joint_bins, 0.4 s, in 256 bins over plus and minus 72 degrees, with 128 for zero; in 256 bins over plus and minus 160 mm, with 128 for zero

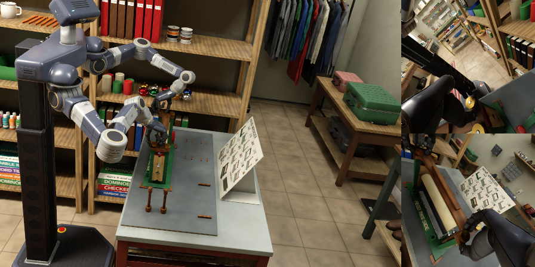R joints 38 75 -93 119 46 -70 54, 423 -36 234, 1 1 -100, 86 51 1, 34, tips 15 22 124, 24 71 126, 6 71 125, -10 40 66, -21 39 59. L joints 47 94 -105 71 116 -110 -152, 420 315 234, 0 0 -100, 100 7 0, 33, tips 15 -23 124, 24 -70 126, 6 -71 125, -10 -39 64, -21 -39 58. Torso joints 667. Base. Camera 512 -1580 1114, 6 89 -46, 99 0 14

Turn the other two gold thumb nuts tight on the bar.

128 128 128 128 128 128 128 90 128 128 128 128 128 128 128 128 128 128 128 128 128 128 128 135 126 130 125 138 134 150 87 128 128 128 128 128 128 128 128 128 128 127 129 128 128 128 128 128 128 128
